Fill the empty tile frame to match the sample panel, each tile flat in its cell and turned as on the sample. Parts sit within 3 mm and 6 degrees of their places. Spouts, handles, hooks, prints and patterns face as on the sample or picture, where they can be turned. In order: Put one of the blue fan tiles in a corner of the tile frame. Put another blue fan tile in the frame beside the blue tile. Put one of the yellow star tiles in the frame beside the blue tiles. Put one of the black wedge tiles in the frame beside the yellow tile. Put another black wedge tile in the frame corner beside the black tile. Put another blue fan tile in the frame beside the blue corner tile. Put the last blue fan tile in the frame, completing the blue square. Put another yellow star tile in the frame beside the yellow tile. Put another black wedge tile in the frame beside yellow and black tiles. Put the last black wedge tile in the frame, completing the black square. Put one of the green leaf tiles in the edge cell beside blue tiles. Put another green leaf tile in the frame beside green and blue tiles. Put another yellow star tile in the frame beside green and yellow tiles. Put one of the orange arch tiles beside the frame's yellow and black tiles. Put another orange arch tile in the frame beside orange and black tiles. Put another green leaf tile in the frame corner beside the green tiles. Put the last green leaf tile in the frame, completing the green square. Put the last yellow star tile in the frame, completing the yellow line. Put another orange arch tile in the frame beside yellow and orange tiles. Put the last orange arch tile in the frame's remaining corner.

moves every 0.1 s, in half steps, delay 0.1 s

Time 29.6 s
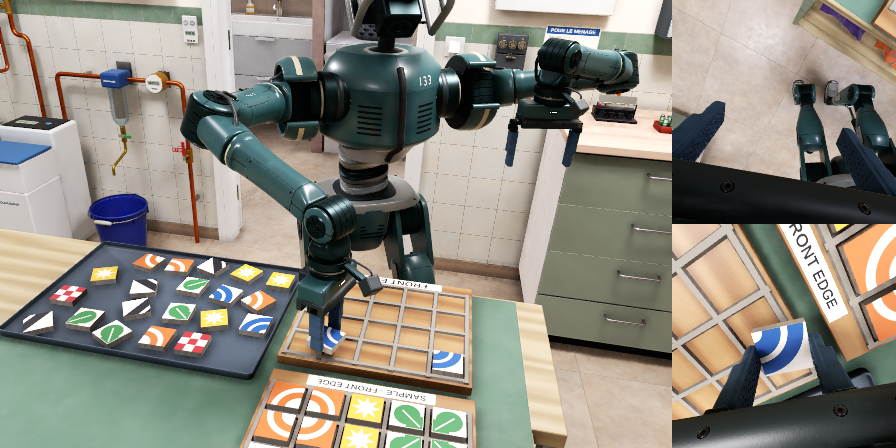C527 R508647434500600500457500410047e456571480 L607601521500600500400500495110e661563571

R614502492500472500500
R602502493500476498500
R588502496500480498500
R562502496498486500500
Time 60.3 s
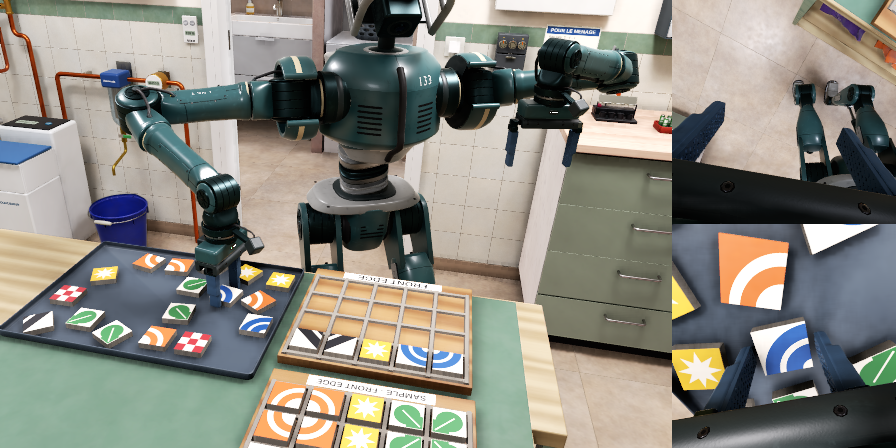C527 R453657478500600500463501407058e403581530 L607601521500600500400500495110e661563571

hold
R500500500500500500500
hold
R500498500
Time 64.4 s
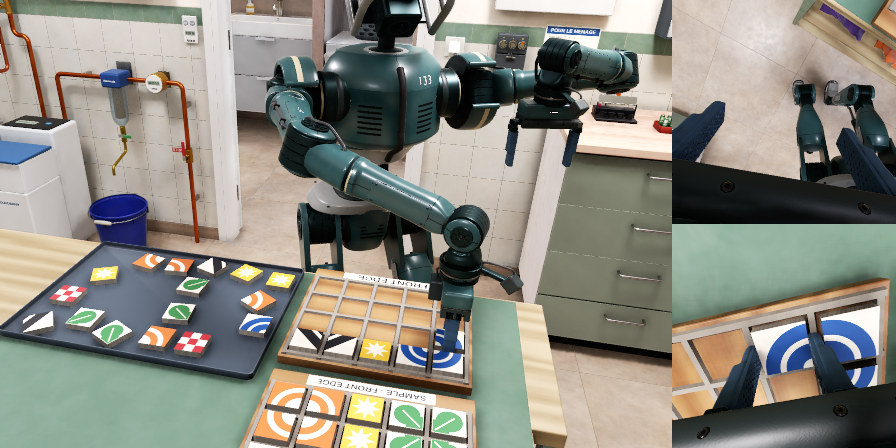C527 R555654444500600500481500402047e491581479 L607601521500600500400500495110e661563571

R500502500500500500503
R500500500
R500494500
R500488500
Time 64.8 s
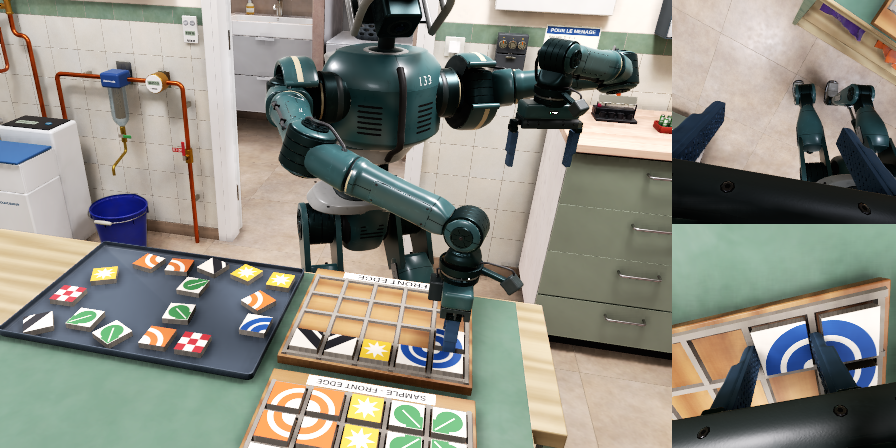C527 R555654444500600500481500402050e491581479 L607601521500600500400500495110e661563571

R498480500
R488474501
R470470504
R442476508
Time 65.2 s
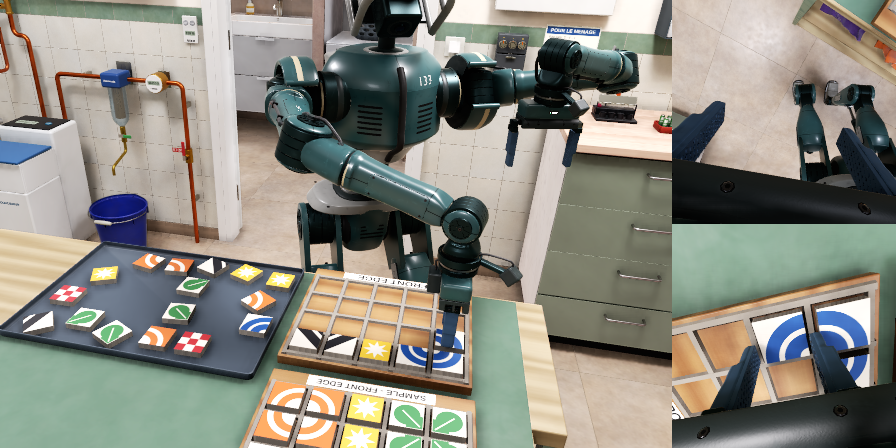C527 R552649444500600500481500402050e487577478 L607601521500600500400500495110e661563571

R411486512e408472496
R387494514
R375496516
R371500519
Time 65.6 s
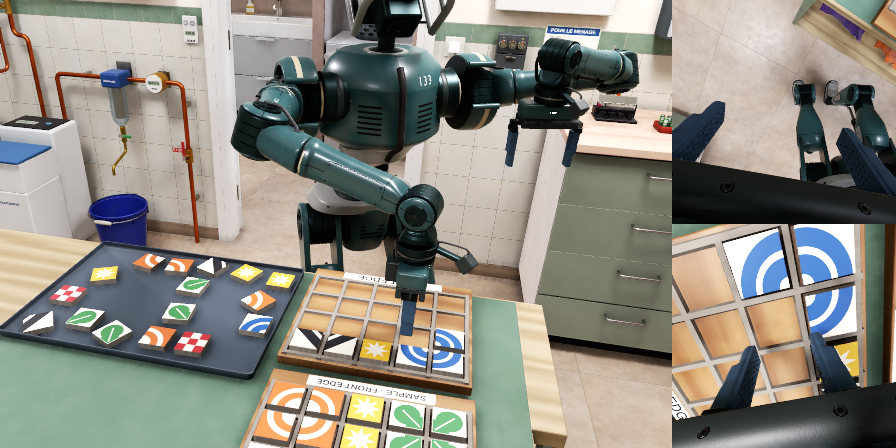C527 R533647447500600500481500402050e471573478 L607601521500600500400500495110e661563571

R371500517
R369502517
R369500517500502502500
R371500519e400498557
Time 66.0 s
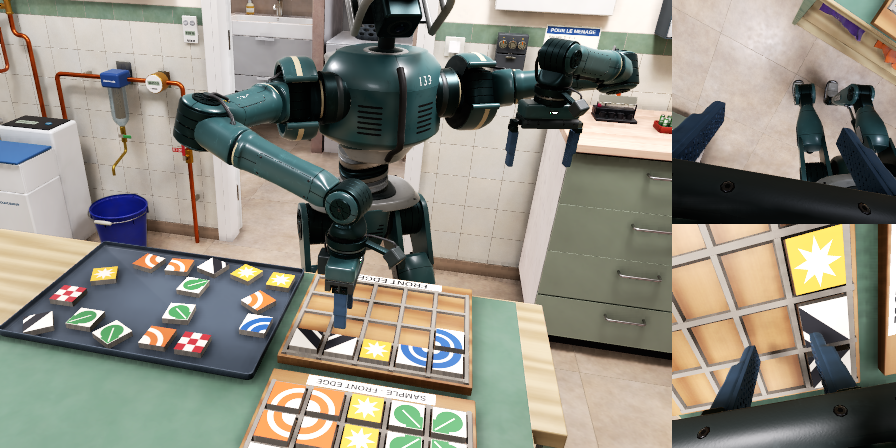C527 R502647451500600499480499402050e439572487 L607601521500600500400500495110e661563571

R373500519e406498564
R381500516502500500500
R397502515
R427500511
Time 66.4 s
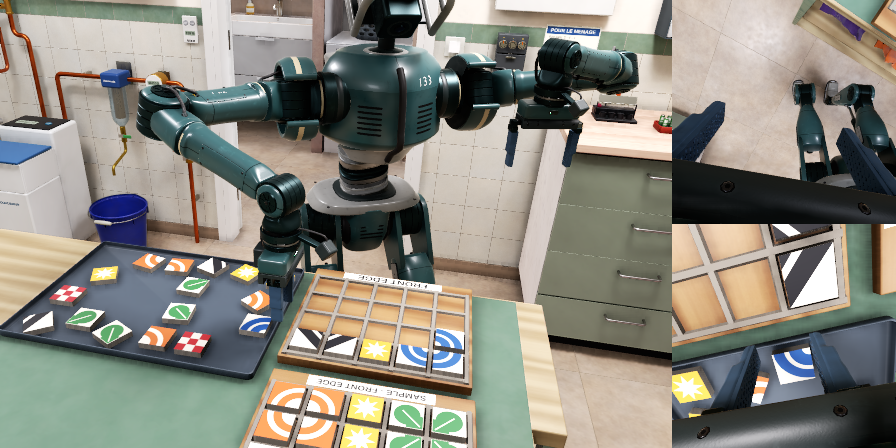C527 R478647454501600500480500402050e421573501 L607601521500600500400500495110e661563571

R458500507
R482500501
hold
hold
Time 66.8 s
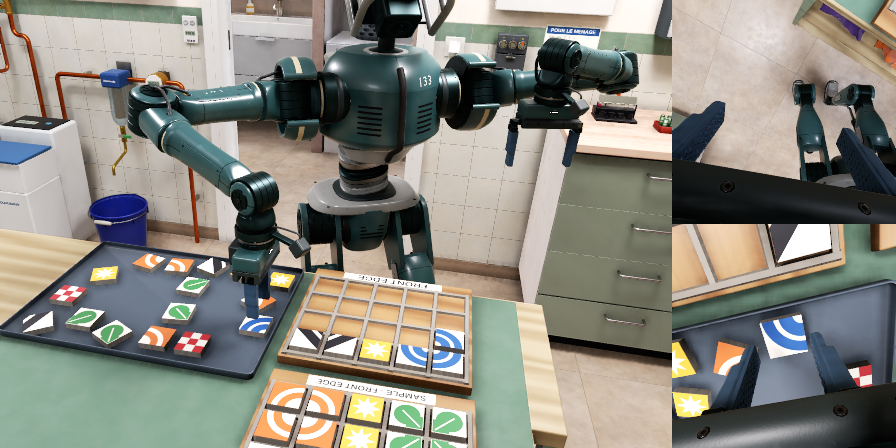C527 R472647455500600500480500402050e418574504 L607601521500600500400500495110e661563571

hold
R504508500500502500508
R506518500500500500500
R504530500
R504536500
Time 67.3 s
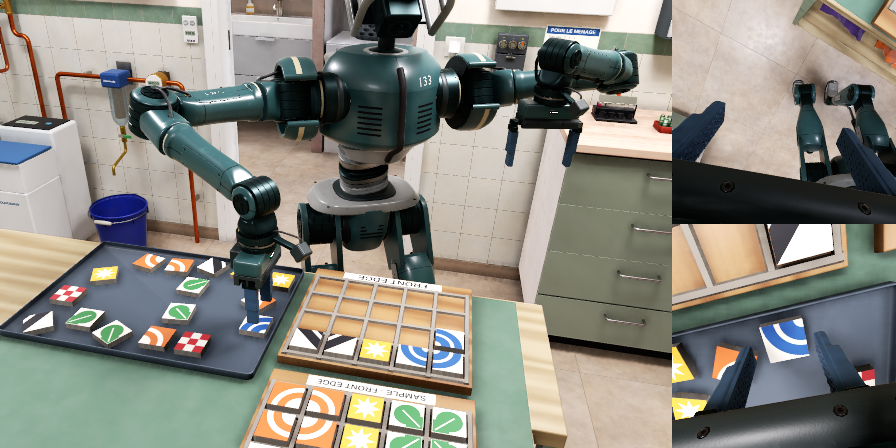C527 R473650455500600500480500402058e419575503 L607601521500600500400500495110e661563571

R504534498
R502528500
R500520500
R500514500
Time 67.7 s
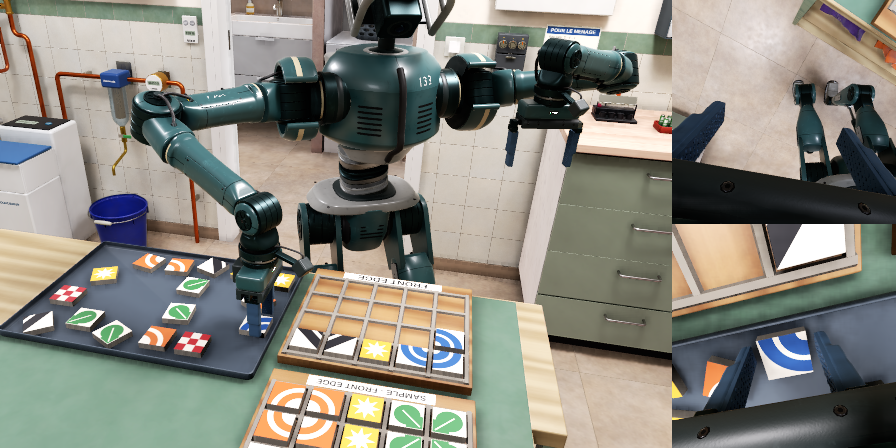C527 R473656455500600500480500402058e420577502 L607601521500600500400500495110e661563571

hold
R500502500
hold
hold
R500500500500500500480
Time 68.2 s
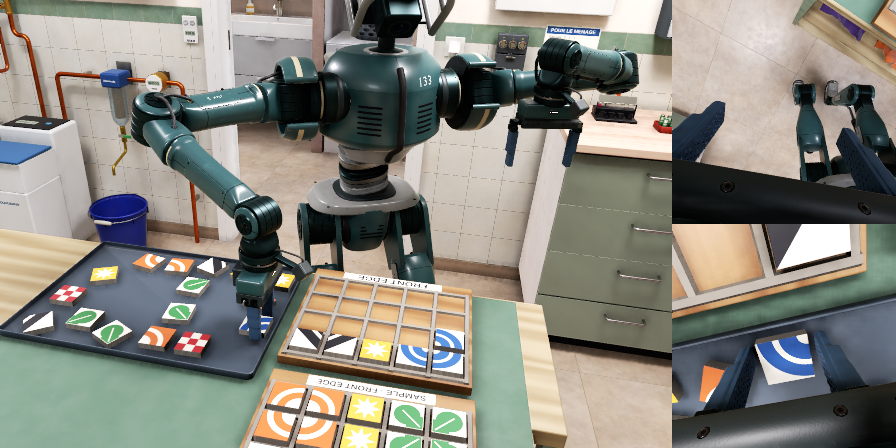C527 R473657455500600500480500402058e420577502 L607601521500600500400500495110e661563571

hold
hold
hold
hold
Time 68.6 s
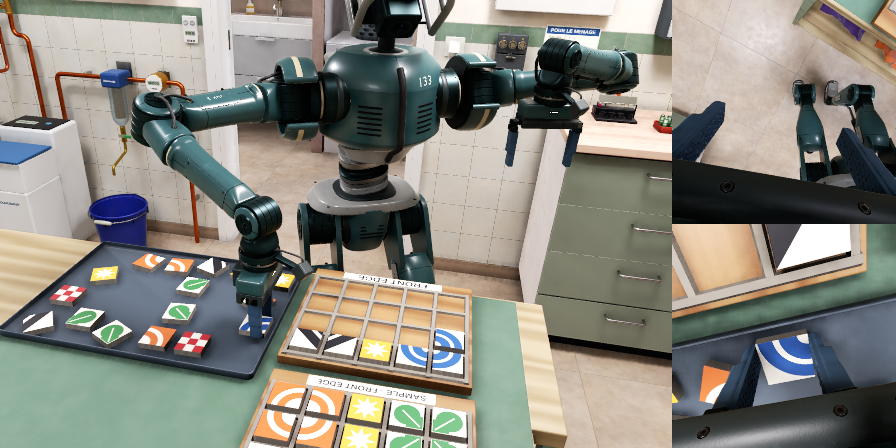C527 R473657455500600500480500402047e420577502 L607601521500600500400500495110e661563571

hold
R500498500
R500494500
R500482500
R502470500
R512462499e506482496
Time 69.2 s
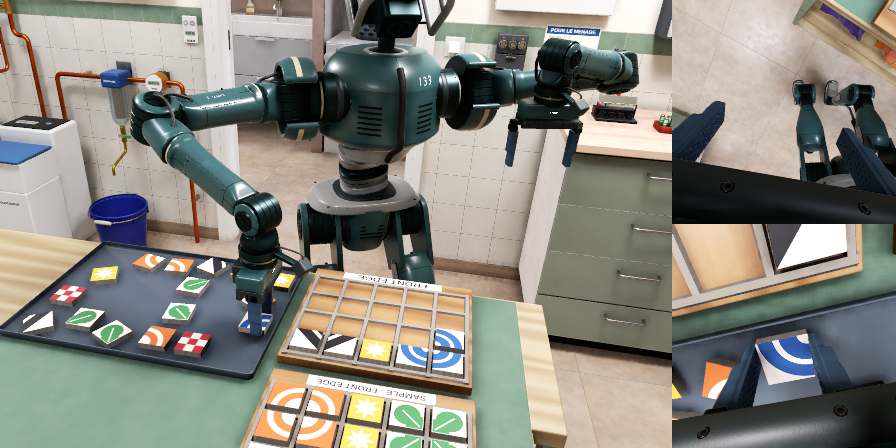C527 R473654455500600500480500402047e419576502 L607601521500600500400500495110e661563571

R530462496
R560466492
R591478488
R617488484
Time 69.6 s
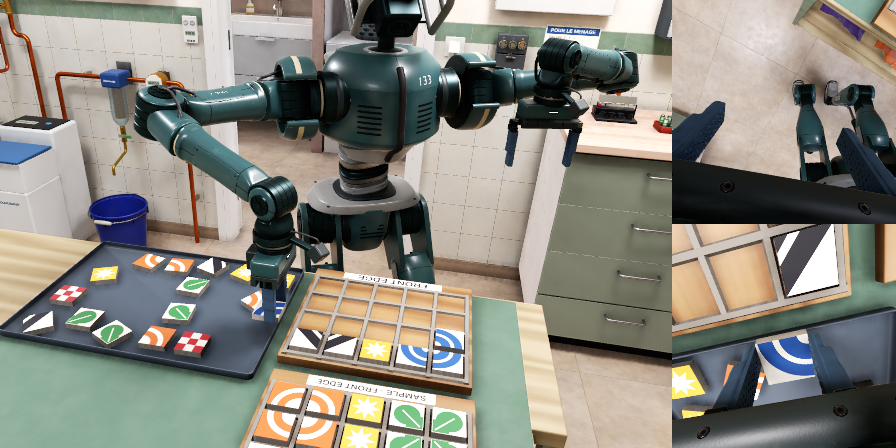C527 R485647453500600500480500402047e426573496 L607601521500600500400500495110e661563571

R627496483
R633500483e606492439
R631500483
R631500483
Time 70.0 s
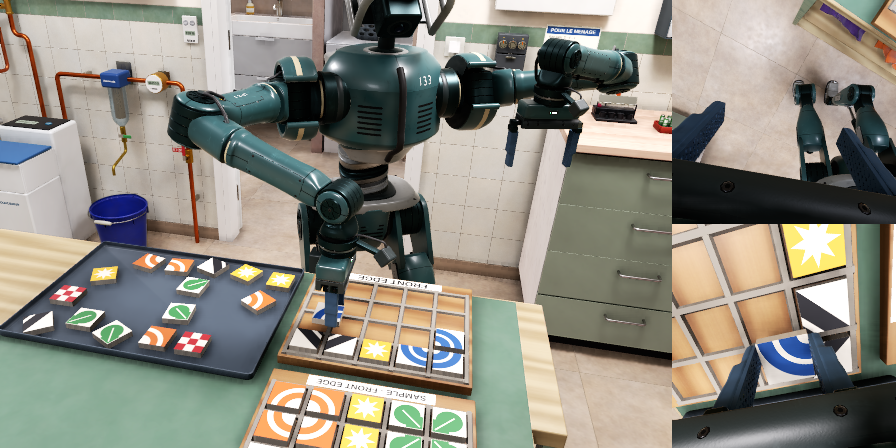C527 R512647450499600501480501402047e448571483 L607601521500600500400500495110e661563571

R633502483
R623502486
R603502487
R574502491
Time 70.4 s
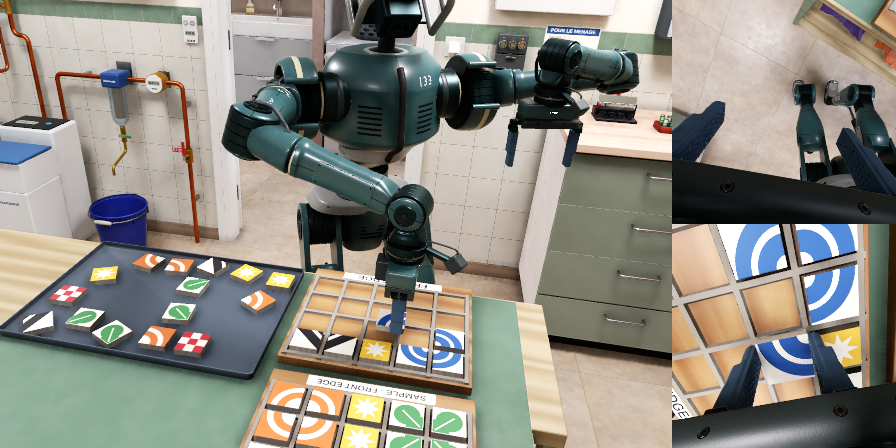C527 R535647447499600501480501402047e467573478 L607601521500600500400500495110e661563571

R540502495
R516500497
R504498498
hold
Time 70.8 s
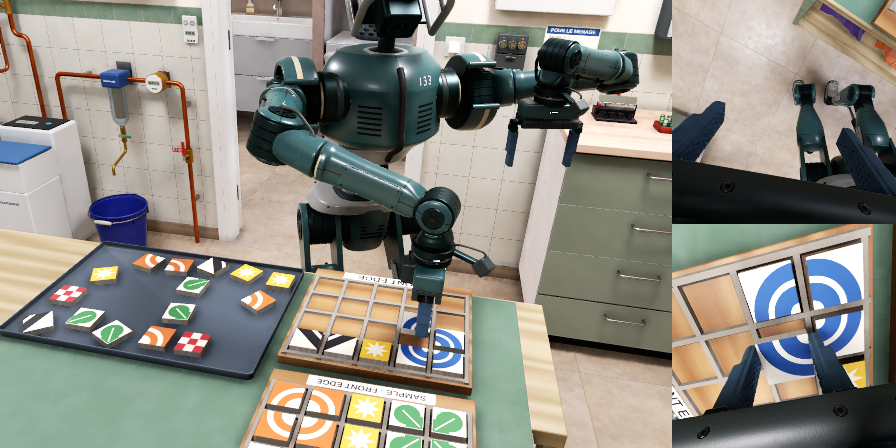C527 R543648446500600500480500402047e477575477 L607601521500600500400500495110e661563571

hold
R500510500
R500522502
R498528502
R498524500
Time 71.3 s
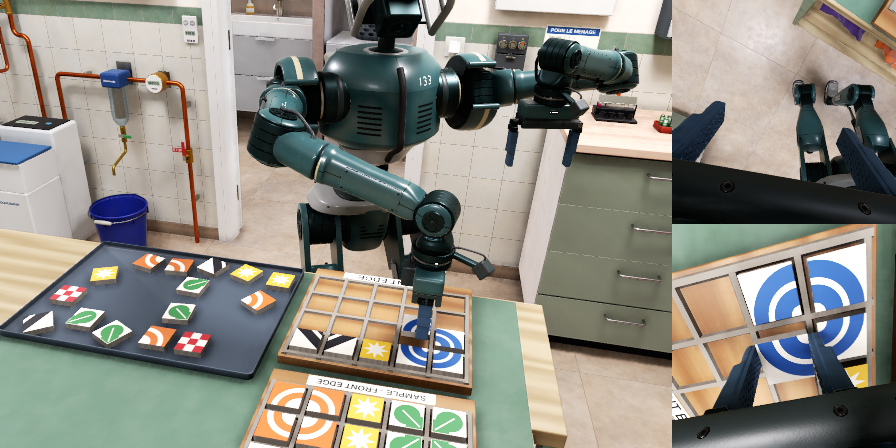C527 R544650446500600500480500402047e478577477 L607601521500600500400500495110e661563571

R498518500
R500512500
hold
hold
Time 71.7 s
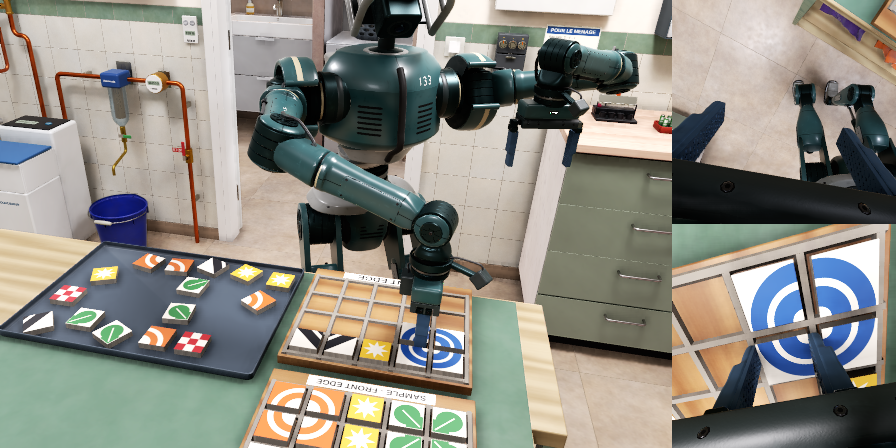C527 R543654446500600500480500402047e478578477 L607601521500600500400500495110e661563571

hold
R500500500500500500510
R500500500500500500503
hold
R500496498
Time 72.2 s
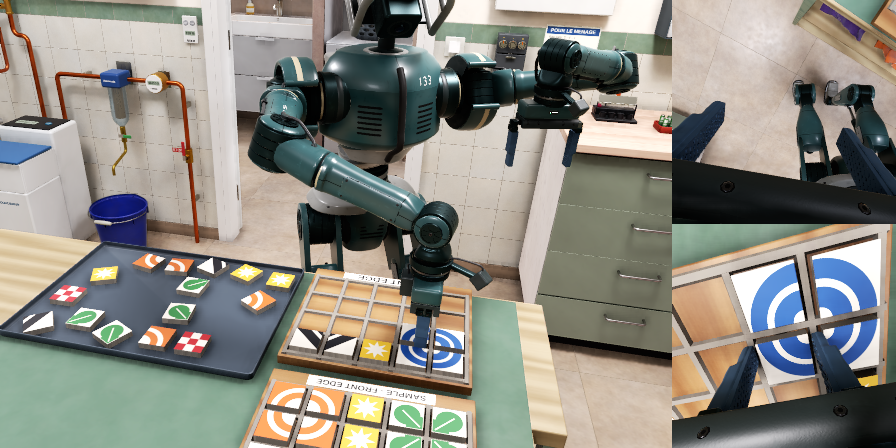C527 R543654447500600500480500402050e478578477 L607601521500600500400500495110e661563571

R500488500
R500480500
R490474507
R477472516
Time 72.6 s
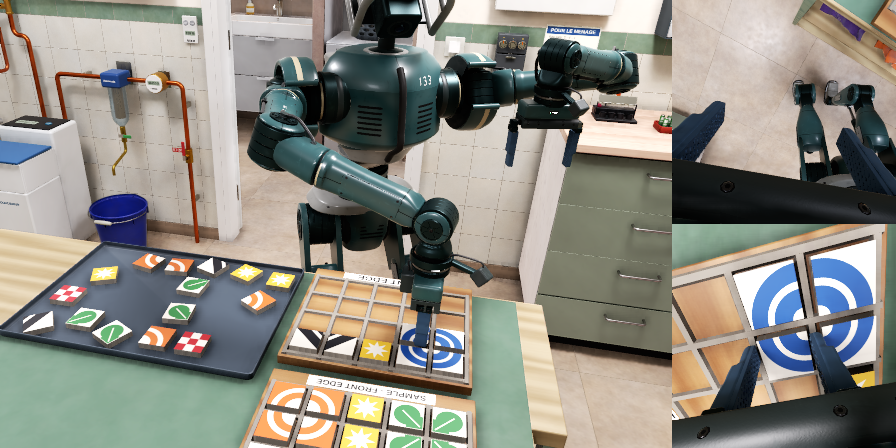C527 R543651447500600500480500402050e477576477 L607601521500600500400500495110e661563571

R454478531e446472504
R431486549
R412494560
R404498567
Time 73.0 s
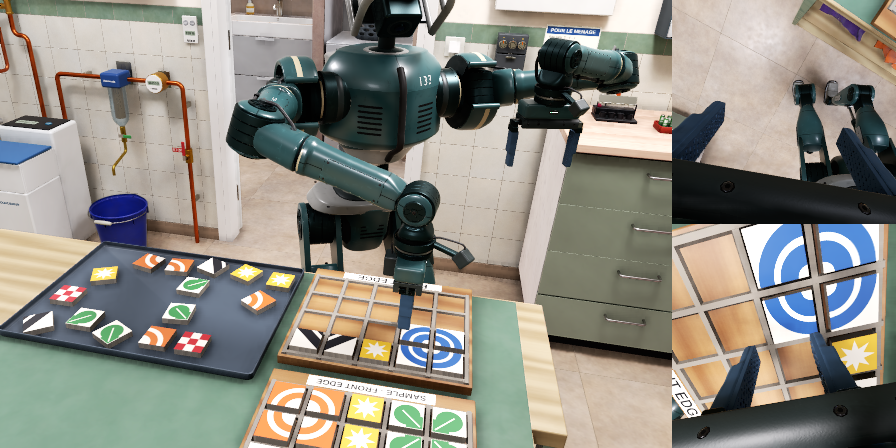C527 R532647454500600500480500402050e460571479 L607601521500600500400500495110e661563571

R398500569500502500500
R397500571
R397502571
R397502573e398500563
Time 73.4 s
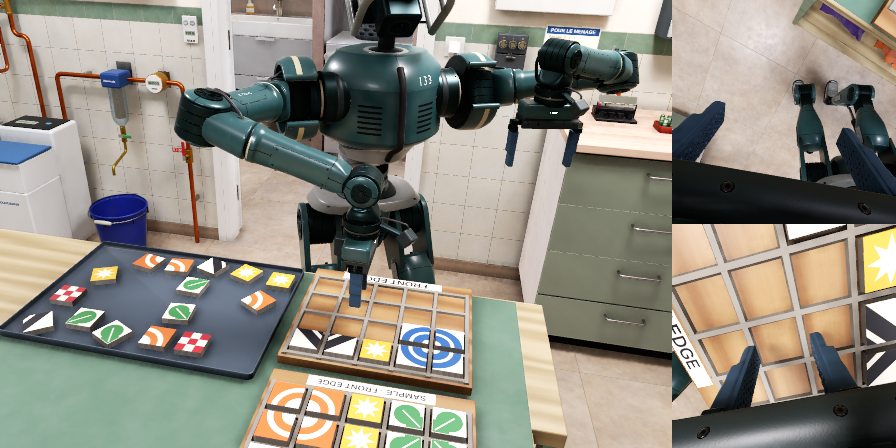C527 R510647469501600499479499402050e437570489 L607601521500600500400500495110e661563571

R397502571e403504573
R399500571
R404502567502502502500
R420502556
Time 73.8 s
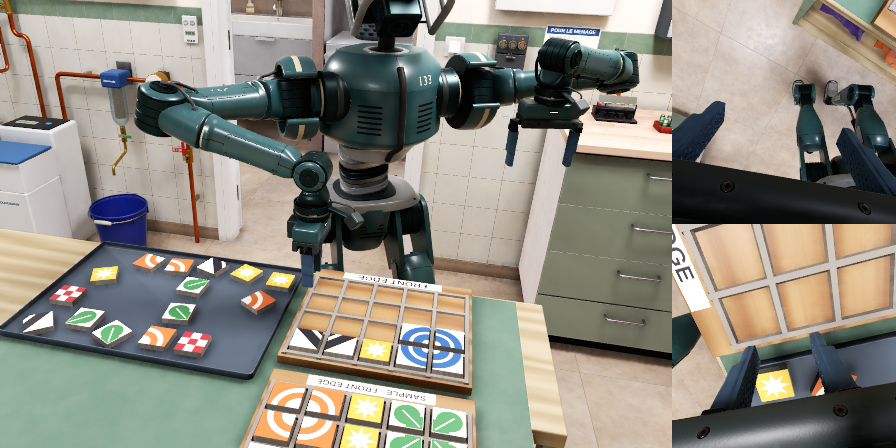C527 R489647484501600499479500402050e416573506 L607601521500600500400500495110e661563571

R441502540
R465502522
R485500509
hold
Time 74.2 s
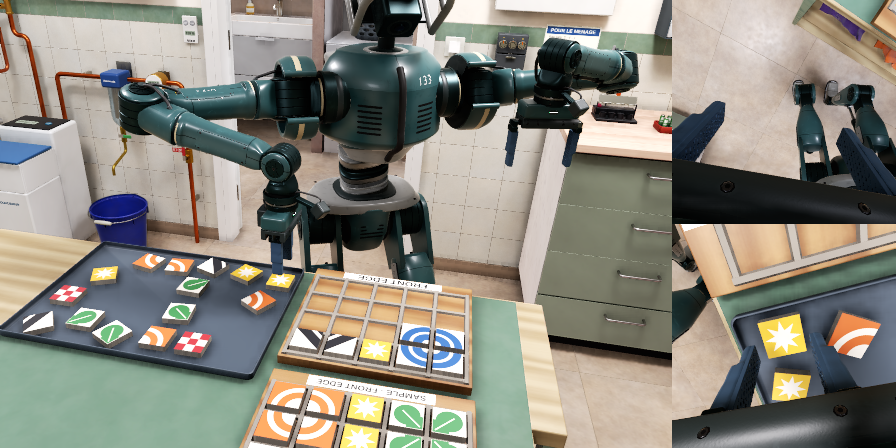C527 R478647491500600500478500402050e409576517 L607601521500600500400500495110e661563571

hold
hold
R500510500500500500508
R498520500
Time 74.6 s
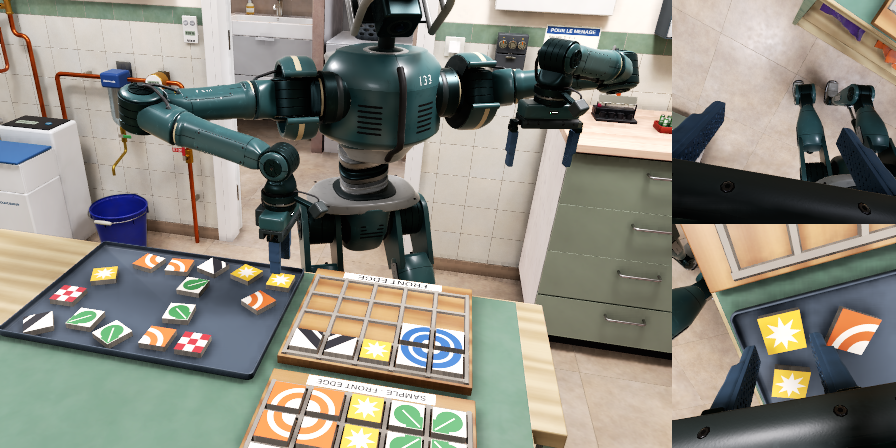C527 R478647491500600500478500402051e409577517 L607601521500600500400500495110e661563571

R498528502
R500532502
R498532500
R498528500
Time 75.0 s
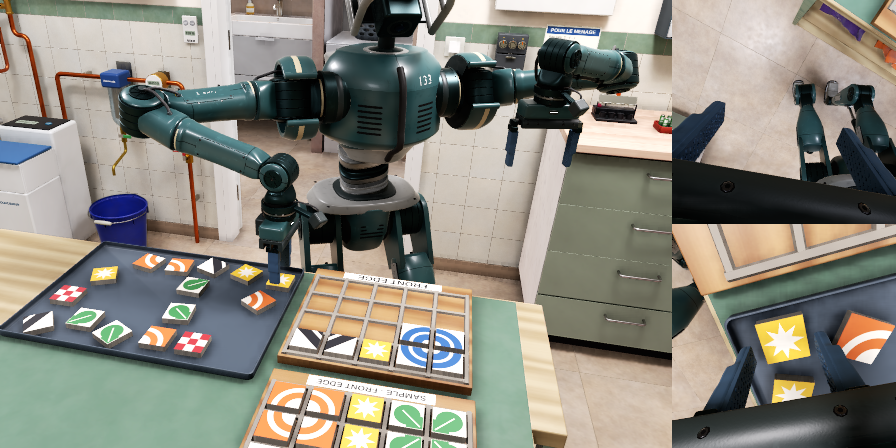C527 R478654492500600500478500402058e409578516 L607601521500600500400500495110e661563571

R500520500
R500514500
R500508500
hold
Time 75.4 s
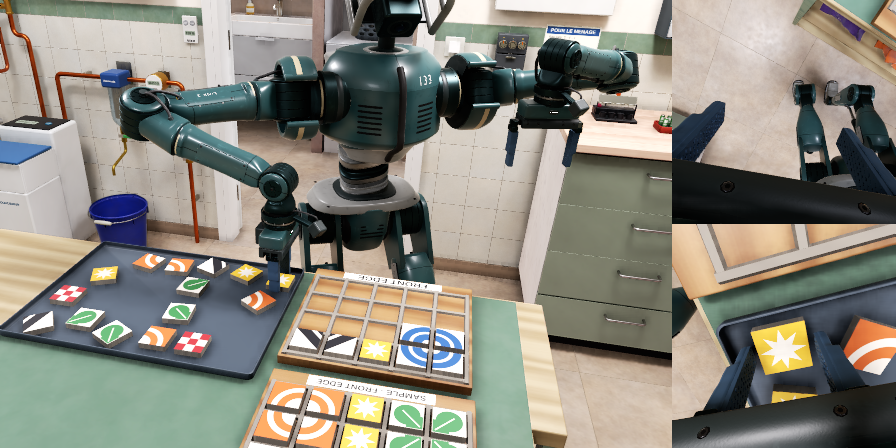C527 R478657492500600500478500402058e410578515 L607601521500600500400500495110e661563571

hold
R500500500500500500480
hold
hold
hold
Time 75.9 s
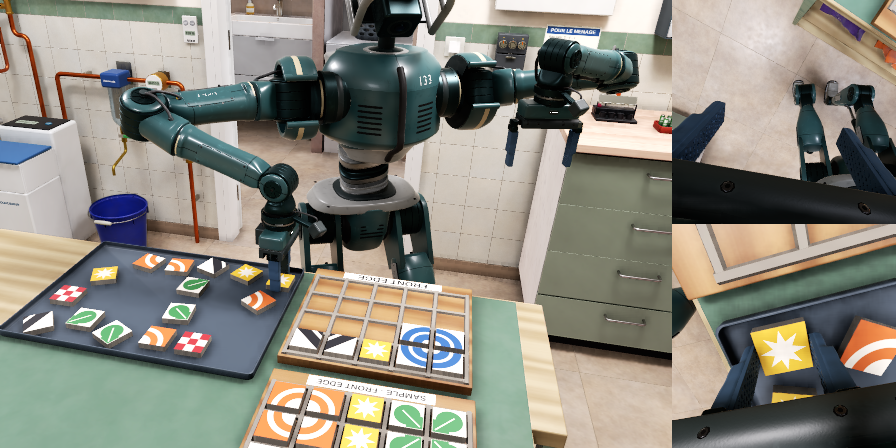C527 R478657492500600500478500402047e410578515 L607601521500600500400500495110e661563571

hold
R500496500
R500488500
R502476500
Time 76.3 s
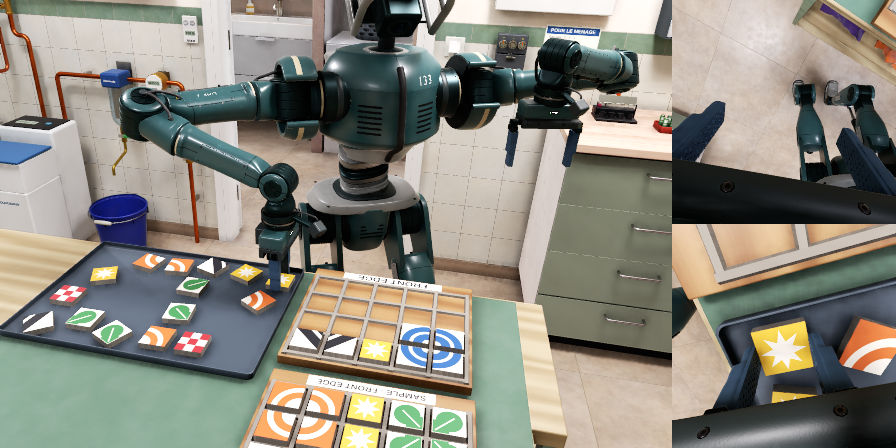C527 R478656492500600500478500402047e410578515 L607601521500600500400500495110e661563571

R504466498
R515462487
R528464476
R551474454
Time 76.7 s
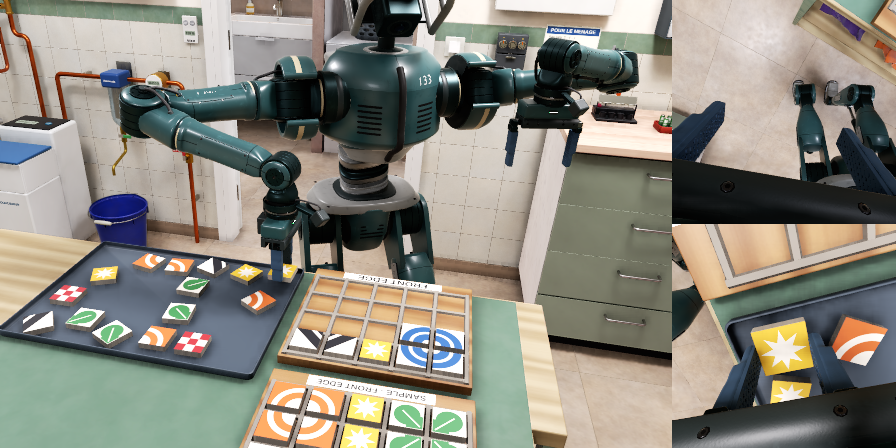C527 R481649489500600500478500402047e411576512 L607601521500600500400500495110e661563571

R572484437500498500500
R585492428e586474410
R589496424e593478418
R591498420 L500500500
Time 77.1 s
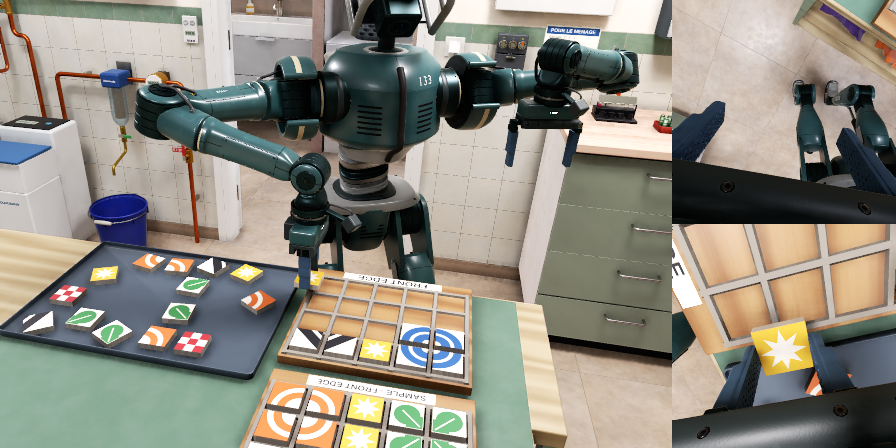C527 R497647475499600501479501402047e428571495 L607601521500600500400500495110e661563571

R591500422
R589502422
R587502424498498498500
R576502433
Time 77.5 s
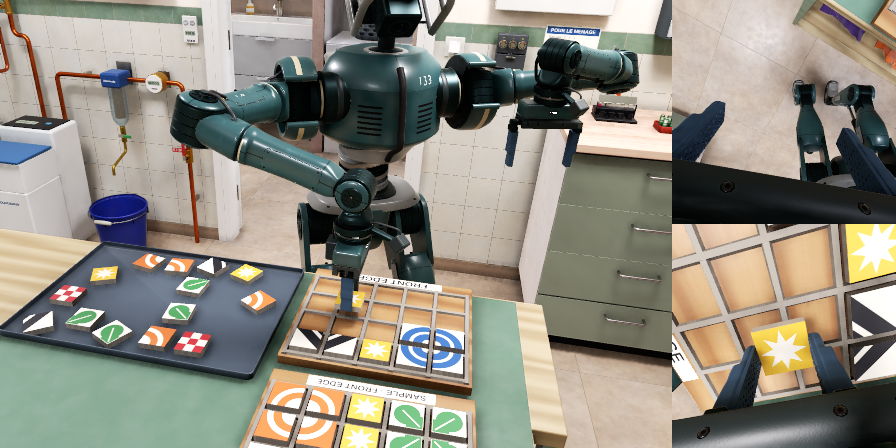C527 R514647460500600501479501402047e444571485 L607601521500600500400500495110e661563571

R561502446
R536502466
R517502483
R505500492
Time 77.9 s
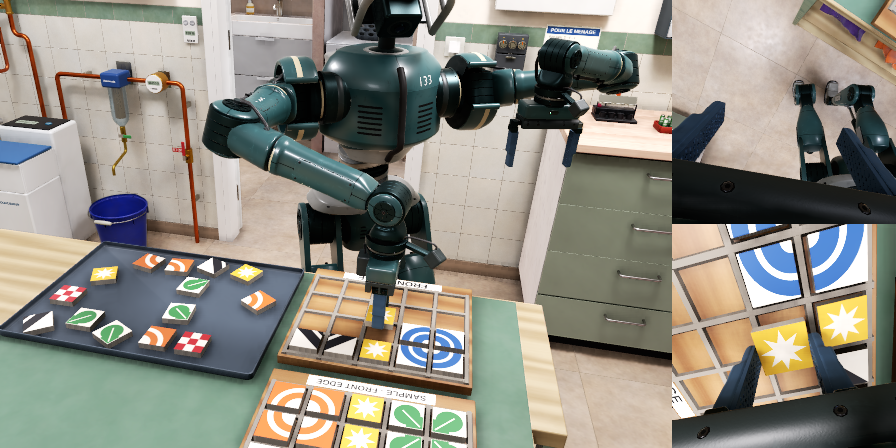C527 R526648450500600500480500402047e459573479 L607601521500600500400500495110e661563571

hold
hold
hold
R498510500
R496522502
